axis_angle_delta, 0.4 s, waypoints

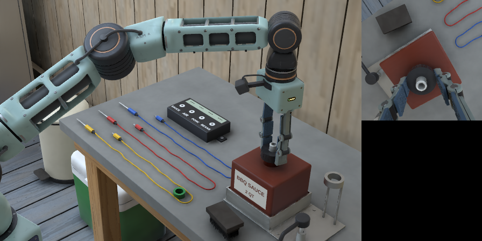R 528 -406 160, 1 -1 -100, 52 86 0, 50. Base. Camera -431 -840 879, 69 50 -53, 58 -81 0

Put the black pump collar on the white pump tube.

position: 0.0 0.0 0.0; rotation: 0.89 0.41 -0.19 0.5; gripper: 6.1
base: 0.0 0.0 0.0
